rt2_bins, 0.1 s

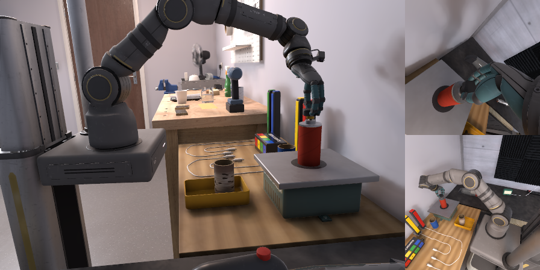R 580 -59 244, 1 1 -100, 8 -100 -1, 31, tips 14 19 104, 18 62 106, 3 64 106. Base. Camera 334 -767 365, -4 97 -24, 100 2 -5

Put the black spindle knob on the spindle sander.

0 129 127 128 127 128 144 149 128 127 128 128 129 128 128 128 128 128 128 128
